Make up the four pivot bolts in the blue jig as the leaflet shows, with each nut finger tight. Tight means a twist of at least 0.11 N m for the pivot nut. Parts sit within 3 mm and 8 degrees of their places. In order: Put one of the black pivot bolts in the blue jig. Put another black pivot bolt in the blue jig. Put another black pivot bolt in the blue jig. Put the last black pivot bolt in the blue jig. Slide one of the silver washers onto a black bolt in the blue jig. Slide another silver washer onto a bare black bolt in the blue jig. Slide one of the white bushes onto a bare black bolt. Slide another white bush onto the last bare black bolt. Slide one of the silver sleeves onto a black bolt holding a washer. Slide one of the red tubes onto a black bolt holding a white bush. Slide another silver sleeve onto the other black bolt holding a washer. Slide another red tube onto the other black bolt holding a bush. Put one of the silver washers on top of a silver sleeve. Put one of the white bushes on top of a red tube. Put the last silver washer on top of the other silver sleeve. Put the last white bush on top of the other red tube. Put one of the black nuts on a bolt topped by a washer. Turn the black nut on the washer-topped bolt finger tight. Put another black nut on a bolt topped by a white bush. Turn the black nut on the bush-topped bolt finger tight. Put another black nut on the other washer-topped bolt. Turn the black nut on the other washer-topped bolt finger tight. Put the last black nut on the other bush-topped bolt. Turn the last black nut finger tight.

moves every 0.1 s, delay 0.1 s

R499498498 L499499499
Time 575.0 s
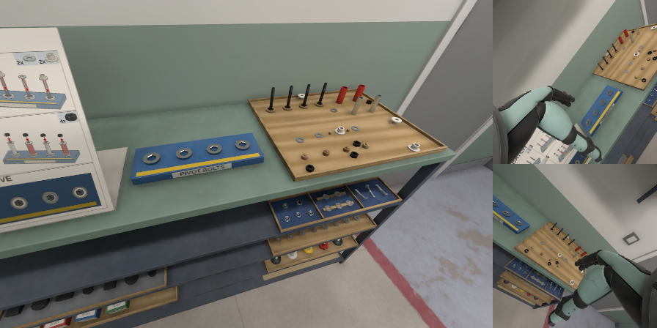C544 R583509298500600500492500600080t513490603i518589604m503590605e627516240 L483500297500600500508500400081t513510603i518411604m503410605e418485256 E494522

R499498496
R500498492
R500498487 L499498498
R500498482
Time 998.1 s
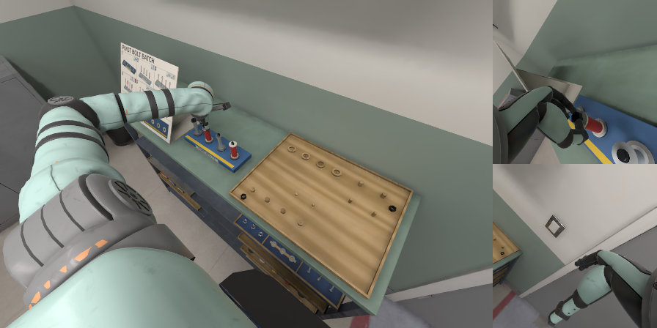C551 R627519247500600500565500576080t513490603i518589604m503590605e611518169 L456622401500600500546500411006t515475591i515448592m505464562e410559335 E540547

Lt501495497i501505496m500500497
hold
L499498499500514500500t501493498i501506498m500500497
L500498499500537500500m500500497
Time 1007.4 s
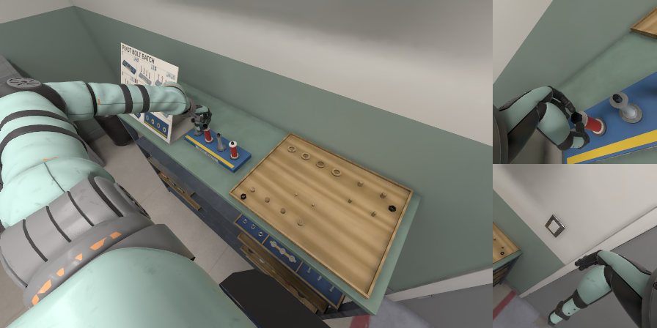C551 R627519247500600500565500576080t513490603i518589604m503590605e611518169 L456623401499600498477498403013t514479591i514443591m506463562e404547330 E540547

L499497499502447500500
L499497499501449501500
L500498499501467501500
L501499499500488501500
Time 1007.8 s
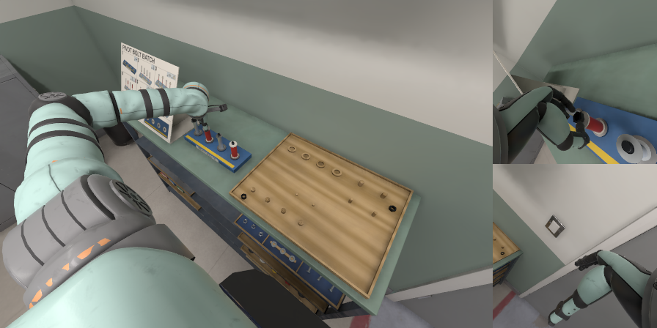C551 R627519247500600500565500576080t513490603i518589604m503590605e611518169 L456622401501600500544500410013t514479591i514443591m506463562e410557334 E540547

hold
hold
hold
hold
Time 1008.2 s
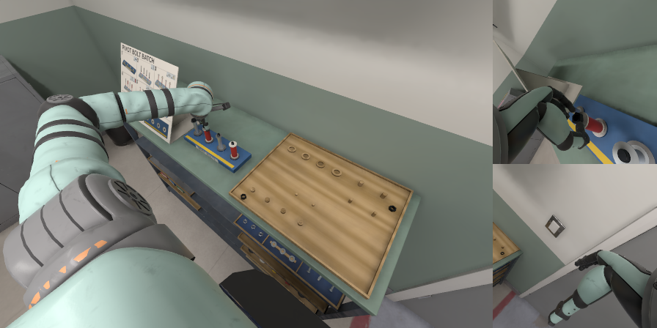C551 R627519247500600500565500576080t513490603i518589604m503590605e611518169 L456622401500600499546499411013t514479591i514443591m506463562e410558335 E540547

L500498499t500495500i500505501
hold
hold
Li501506500
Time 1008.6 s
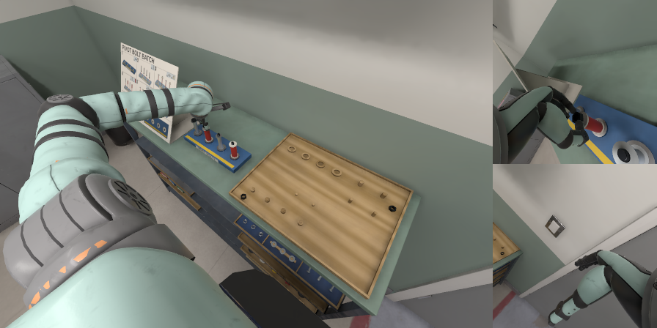C551 R627519247500600500565500576080t513490603i518589604m503590605e611518169 L456622401500600499546499411007t514475591i515447592m506463562e410558335 E540547

Lt500502499i500502499
Lt500500498i501504497m500500499
Lt500496497i501505496m500500497
Lt501493497i501506497
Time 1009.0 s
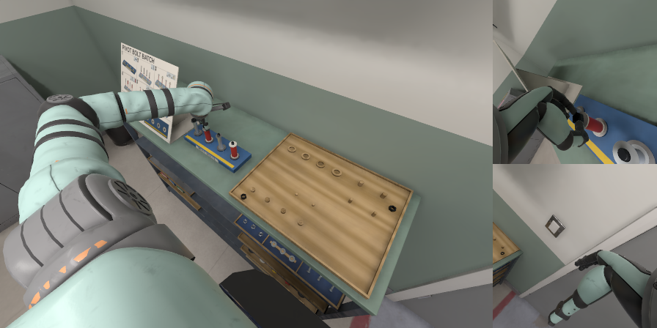C551 R627519247500600500565500576080t513490603i518589604m503590605e611518169 L456622401500600499546499411007t514476590i515450591m506463561e410558335 E540547

L500498499500510500500i501505498m500500497
L500499499500532500500t501493498i501506498m500500497
L500499499500548500500
L500499499500551499500i501507497m500500497
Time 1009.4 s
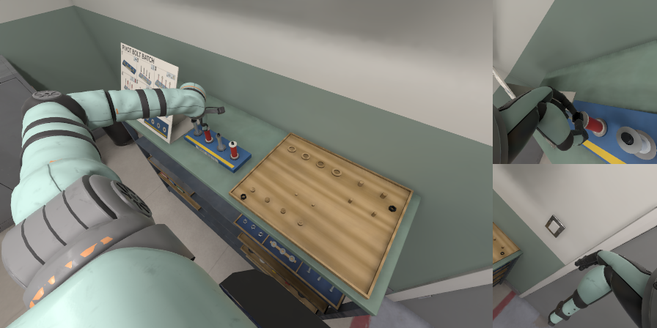C551 R627519247500600500565500576080t513490603i518589604m503590605e611518169 L456622401499600499505499400006t515475590i515449591m506463557e406552331 E540547

L500499499500549499500
L500499500500543499500
L500499501501539499500m500500498e496510498
L500499501501540500500
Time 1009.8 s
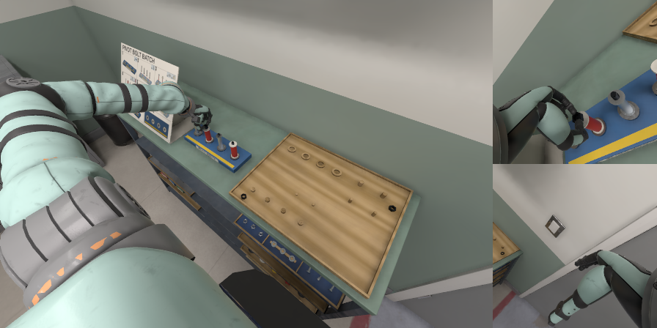C551 R627519248500600500565500576080t513490603i518589604m503590605e611518169 L457623402499600499441499419006t515475590i515450592m506463555e404549329 E540547

L499499499500546500500
L500499498500553499500m500499498
L501499498500555498500
L502499499500546499500
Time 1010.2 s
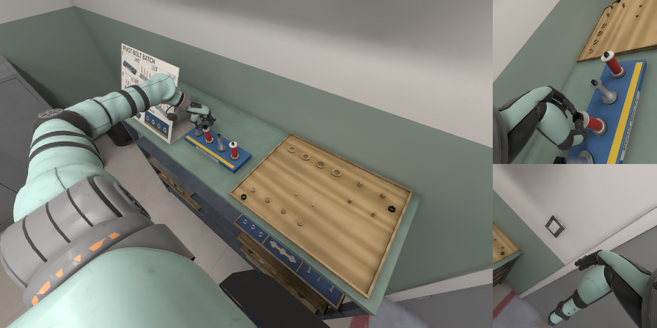C551 R627519248500600500565500576080t513490603i518589604m503590605e612518169 L457623402500600501401500483006t515475590i515450591m506462553e410567333 E540547

L502499499500525500500
hold
L499498497
L499498498500500501500
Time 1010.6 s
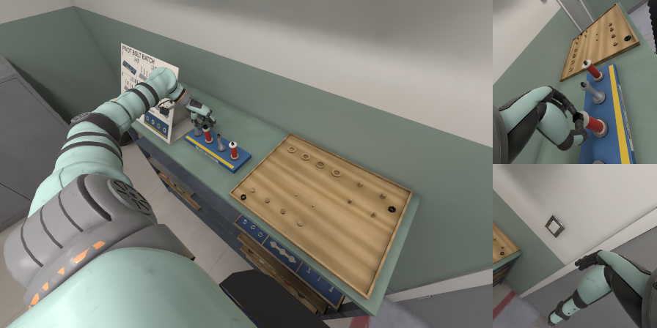C551 R627519247500600500565500576080t513490603i518589604m503590605e611518169 L457623401501600500400501505006t515475590i515450592m506462552e415569336 E540547

Lt500496498i501504498
Lt500499500i500501500
Lt500501500i500499500
Lt500502500i500498500
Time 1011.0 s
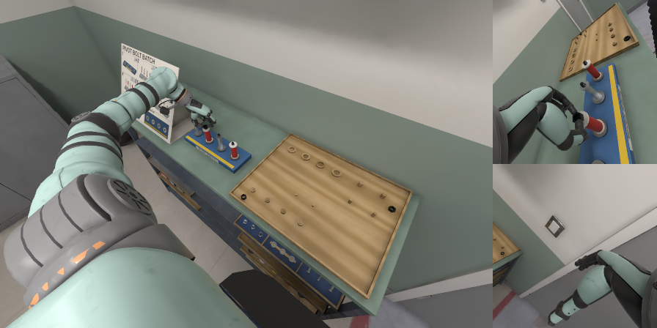C551 R627519248500600500565500576080t513490603i518589604m503590605e611518169 L457623402500600500400500505007t515475591i515449592m506462552e416569336 E540547

Lt500503500
Lt500503501i500498500
Lt499503500i499497500
Lt500501500m500500501
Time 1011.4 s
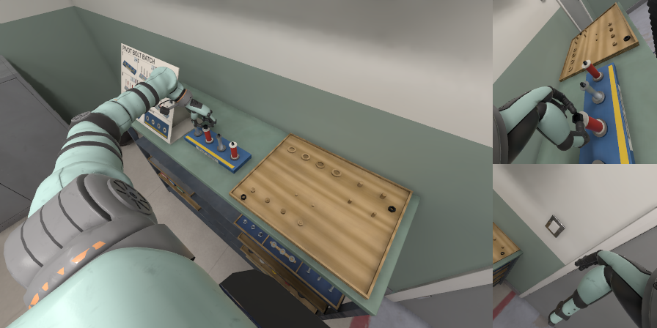C551 R627519248500600500565500576080t513490603i518589604m503590605e611518169 L457623402500600500400500505012t515479591i515446592m506462552e416569336 E540547

Li500497499m500501504
Lt500499500i500498500m500500505
L500498498500493500500m500500505
L499499499500472500500m500500505
L498499499500454500500m500501504
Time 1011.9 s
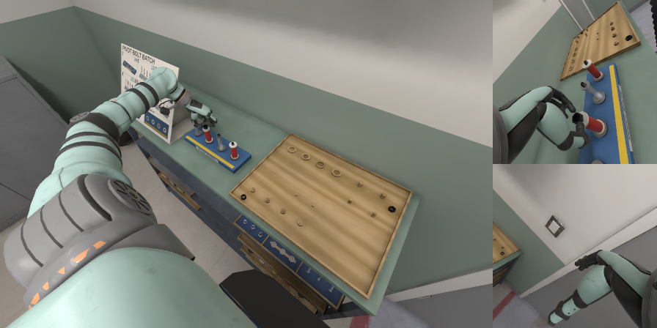C551 R627519248500600500565500576080t513490603i518589604m503590605e611518169 L457623401499600500400499494013t515478591i514443592m506463558e411567333 E540547

L498498499500447500500m499501504
L499498499501448500500
L500498498501454500500m500500501e499452501
L501498498500460499500
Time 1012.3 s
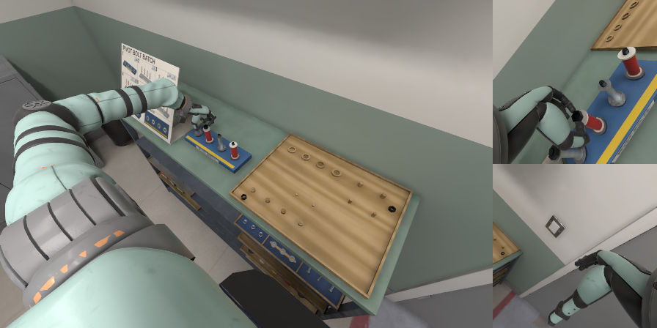C551 R627519248500600500565500576080t513490603i518589604m503590605e612518170 L457623402498600499433498426012t515478591i514443592m505464562e405549330 E540547

L501498498500461499500
L499497499501455500500
L498497500502449500500
L498497499501446500500
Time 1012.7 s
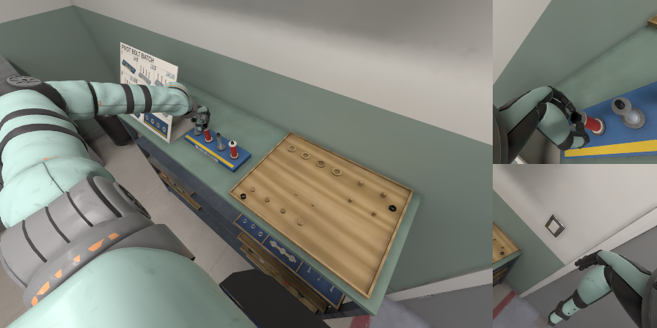C551 R627518247500600500565500576080t513490603i518589604m503590605e611518169 L456622401500600498493498400012t515478591i514443592m505464562e406550331 E540547

L499498499501453501500
L501498499501474501500
L501499499500492501500
hold
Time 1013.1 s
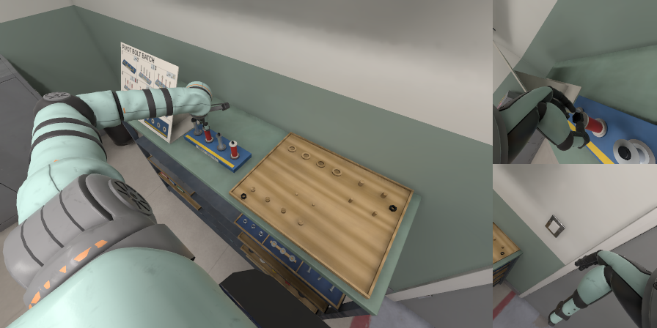C551 R627518247500600500565500576080t513490603i518589604m503590605e611518169 L456622401500600500545500411012t515478591i514443592m506464562e410557334 E540547

hold
hold
Lt500499500i500501500
Lt500495500i500505500
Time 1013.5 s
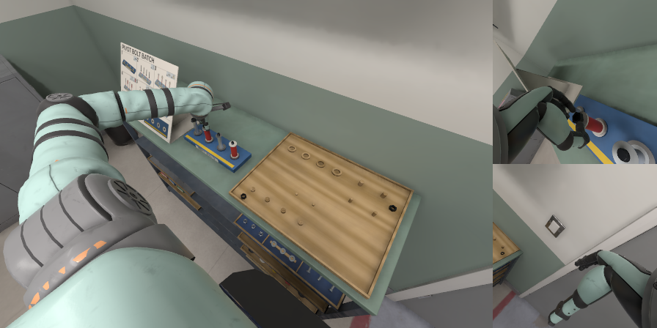C551 R627518247500600500565500576080t513490603i518589604m503590605e611518169 L456622401500600500546500411012t515478591i514443592m506464562e411557335 E540547

hold
Li501505500
Lt500501500i501505500
Lt500501499i501502499
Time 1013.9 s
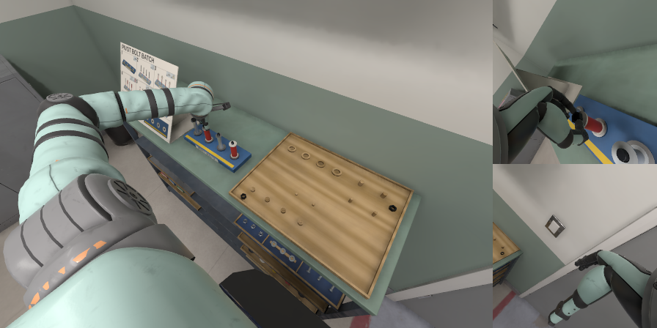C551 R627518247500600500565500576080t513490603i518589604m503590605e611518169 L456622401500600499546500411006t515475591i515448592m506464562e410557335 E540547

Lt500497497i500504497m500500498
Lt501493496i501505496m500500497
hold
L499498499500516500500t500493498i501506498m500500497
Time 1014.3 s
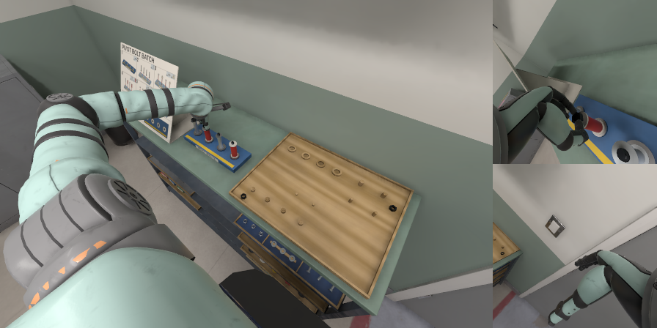C551 R627518247500600500565500576080t513490603i518589604m503590605e611518169 L456622401500600499546500411006t515475590i515449591m506463560e410557335 E540547

L500498499500539500500m500500497
L500498499500550499500
L500499499499551499500m500500497
L500498499500548499500
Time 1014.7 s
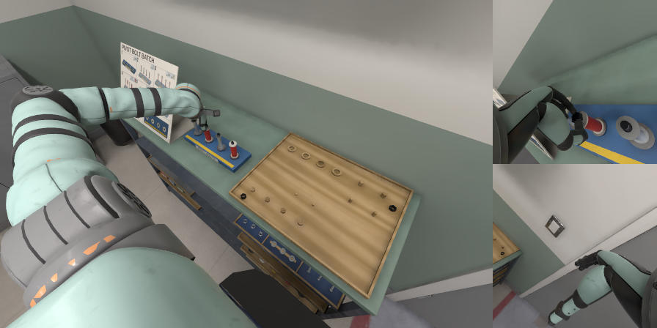C551 R627518247500600500565500576080t513490603i518589604m503590605e611518170 L456622401499600498489498401006t515474590i515449592m506463557e405548330 E540547

L500498500501542499500
L500498501501538499500t501494497i501507497m500500498e495517497
L500498501500542500500
L499498499500549499500
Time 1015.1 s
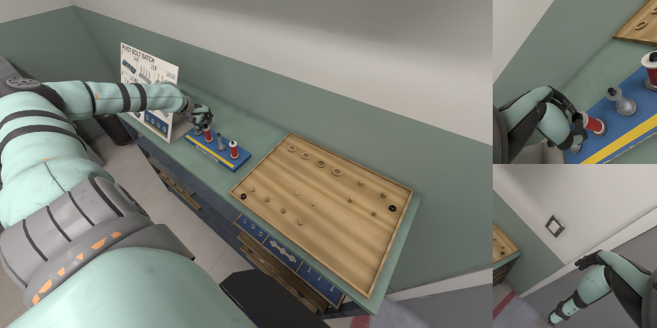C551 R627519248500600500565500576080t513490603i518589604m503590605e611518169 L456623402498600499432498427006t515475590i515449592m506463554e403554329 E540547

L500498498500553498500
L501498498500554499500m500499499
L502498499501541500500
L502498499500518500500
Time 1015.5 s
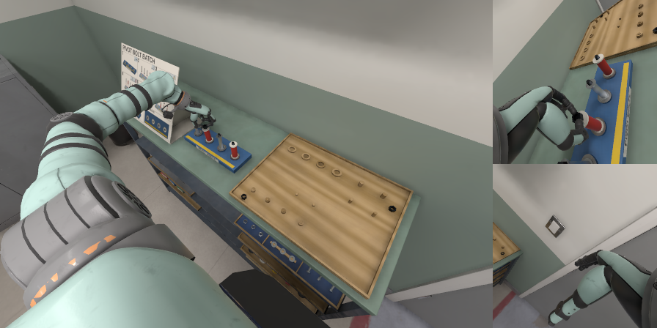C551 R627519248500600500565500576080t513490603i518589604m503590605e612518169 L457623401501600500400501496006t515475590i515449592m506463553e415569335 E540547

L501498498500504501500
hold
hold
Lt500497499i501503499
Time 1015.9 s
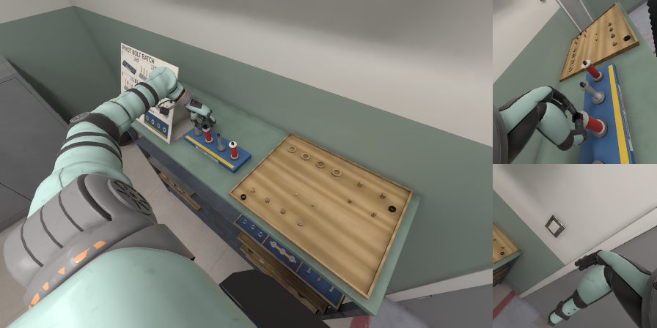C551 R627519247500600500565500576080t513490603i518589604m503590605e611518169 L457623401500600501400500505006t515475590i515449592m506462553e415569336 E540547

Lt500500499i500501500
L500498499t500501500i500499500
Lt500502500i500498500
Lt500503500i500498499
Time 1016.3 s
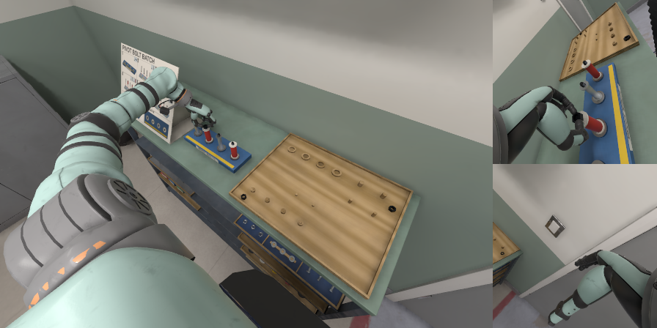C551 R627519247500600500565500576080t513490603i518589604m503590605e611518169 L457623401500600501400500505008t515476590i515448592m506462553e415569336 E540547

Lt500503501i500497500
Lt499503500i499497500
Lt499500500i499496500m500501504
Lm500501506
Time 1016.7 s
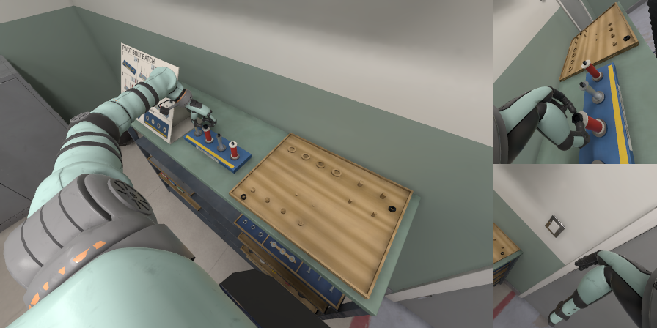C551 R627519247500600500565500576080t513490603i518589604m503590605e611518169 L457623401500600501400500505013t515479591i514445592m506462553e415569336 E540547

Lm500501507
L500498499500488500500m500500505
L499498499500465500500m500500504
L498498499500450500500
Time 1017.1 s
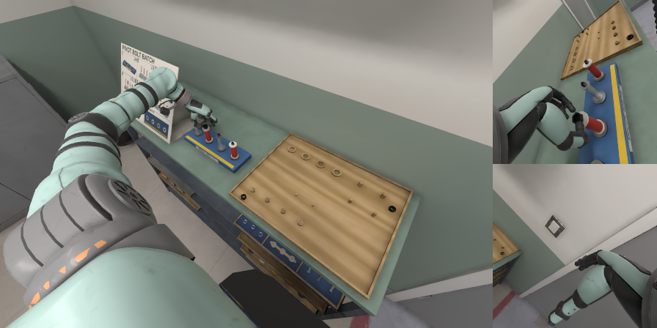C551 R627519247500600500565500576080t513490603i518589604m503590605e611518169 L457623401499600500401499489012t514478590i514443592m506464560e409566332 E540547

L498498499500446500500e477457487
L500498498501450500500
L501499498501458499500
L501498498500462499500
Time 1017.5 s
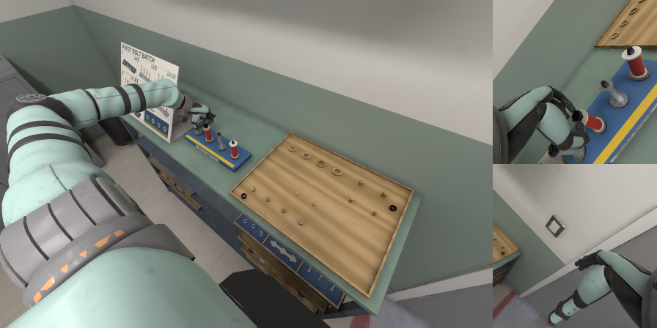C551 R627518247500600500565500576080t513490603i518589604m503590605e612518170 L456622402498600499437498422012t514478590i514443592m506464562e404547330 E540547

L500499498500459500500
L498498499501453500500
L498497500502448500500
L498497499501446500500
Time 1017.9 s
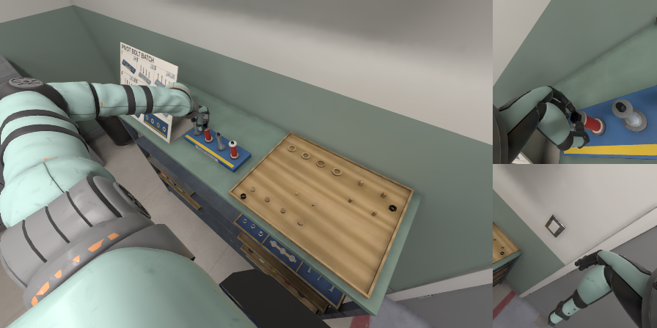C551 R627518247500600500565500576080t513490603i518589604m503590605e611518169 L456622401500600498499498400012t514478590i514443592m506464562e406551331 E540547

L500497499501458501500
L501498499500481501500
L500499499500495501500
L499499498
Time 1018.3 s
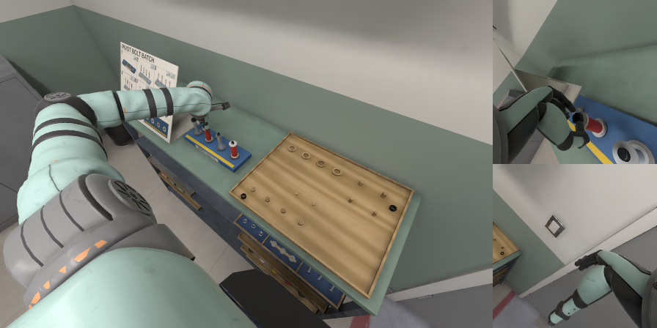C551 R627518247500600500565500576080t513490603i518589604m503590605e611518169 L456622401500600500545499411012t514478590i514443592m506464562e410557334 E540547

hold
hold
hold
Lt500497500i500503500
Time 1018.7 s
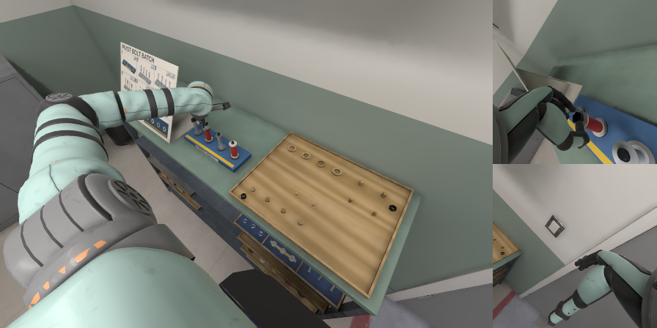C551 R627518247500600500565500576080t513490603i518589604m503590605e611518170 L456622401500600500546500411012t514478590i514443592m506464562e410557335 E540547

Lt500495500i500505500
Li501505500
Li501505500
Lt500503500i500501500
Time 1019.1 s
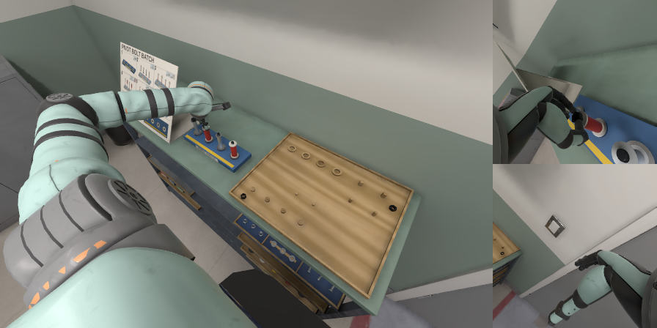C551 R627518247500600500565500576080t513490603i518589604m503590605e611518169 L456622401500600500546500411006t514474591i515447592m506464562e410557335 E540547

Lt500501499i500503498
Lt501497498i501505497m500500498
Lt500493497i501506497m500500497
L500498499500504500500
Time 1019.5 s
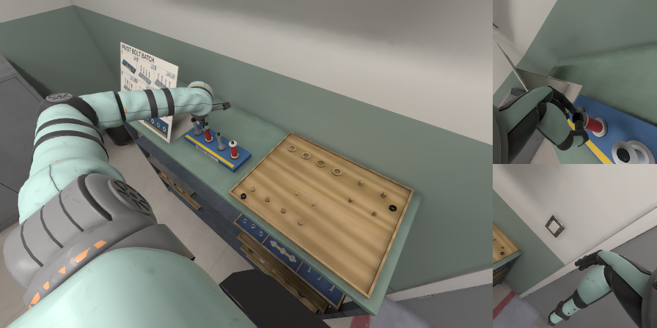C551 R627518247500600500565500576080t513490603i518589604m503590605e611518169 L456622401500600500546500411006t515475590i515449591m506464561e410557335 E540547

L500499499500523500500t501493498i501506498m500500497
L499499500500543500500m500500497
L500499499499551499500
L500499499499551499500m500500497
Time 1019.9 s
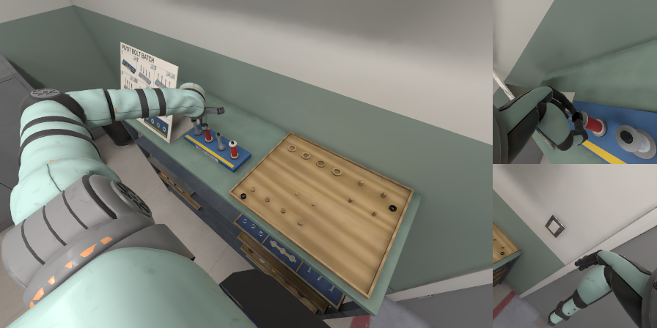C551 R627518247500600500565500576080t513490603i518589604m503590605e611518170 L456622401499600499503499400006t515474590i515449591m506464557e405549331 E540547

L500499500500546499500
L500499501501539499500
L500498501501537499500m500500498e495521497
L500498500500542500500
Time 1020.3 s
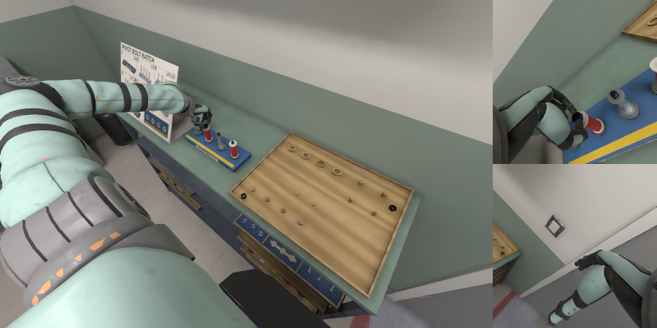C551 R627518247500600500565500576080t513490603i518589604m503590605e611518170 L456622401498600499441498420005t515474590i515449591m506464555e404550329 E540547

L499499499500550499500
L501499499500554498500t500493497m500499499
L502499498500553499500
L502498498500536500500
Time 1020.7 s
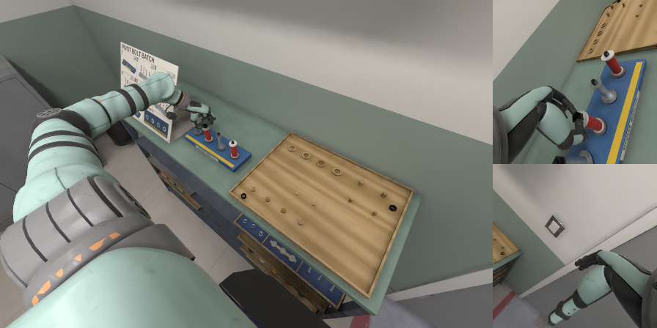C551 R627518247500600500565500576080t513490603i518589604m503590605e612518170 L457622402500600500402500482005t515474590i515449591m506463553e412568334 E540547

L502498498500514500500
hold
hold
Lt500494497
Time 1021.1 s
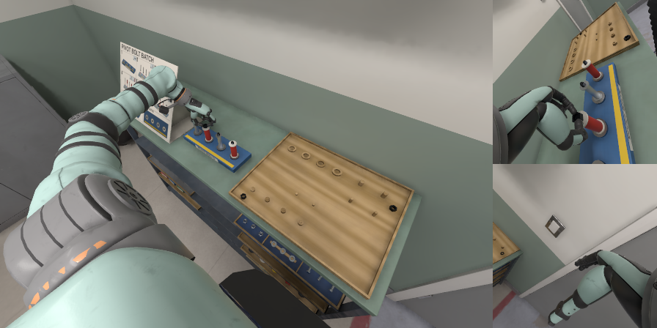C551 R627518247500600500565500576080t513490603i518589604m503590605e611518169 L457622401500600501400500505006t515474590i515449592m506463553e415569335 E540547

Lt500497499i500503499
Lt500501500i500499500
hold
Lt500502500i500498500
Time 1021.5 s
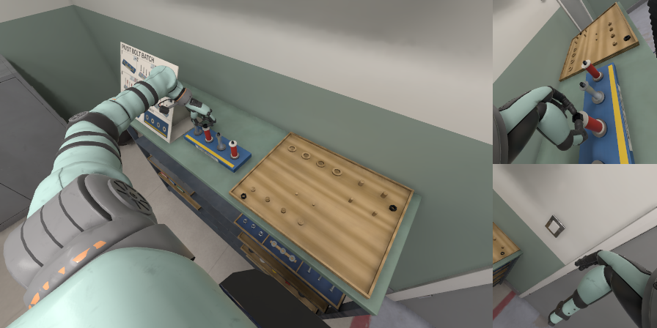C551 R627518247500600500565500576080t513490603i518589604m503590605e611518169 L457622401500600500400500505007t515475590i515448592m506463553e415569336 E540547

Lt500503500i500498500
Lt500504501i500496500
Lt500503500i500497500
Lt500501500i500497500m500501503
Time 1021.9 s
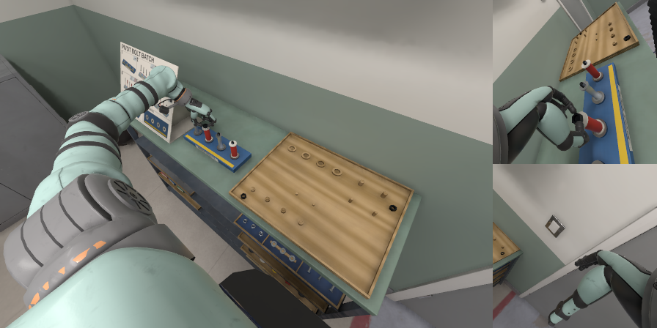C551 R627518247500600500565500576080t513490603i518589604m503590605e611518169 L457622401500600501400500505012t514479591i515445592m506463553e415569336 E540547

Lm500500505
Lt500499500m500500506
L499499500500484500500m500500505
L499499500500461500500m500500504e471481482
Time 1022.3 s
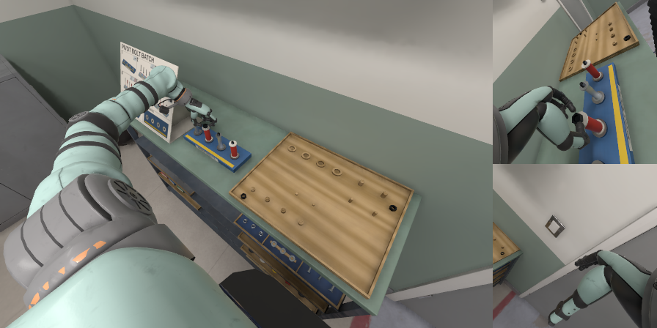C551 R627518247500600500565500576080t513490603i518589604m503590605e611518169 L457622401500600500400500501013t514479591i515443592m506463558e412568334 E540547

L498498499500448501500i499500500m500500503
L498498498500446500500
L500498498501452499500
L501498498501459499500
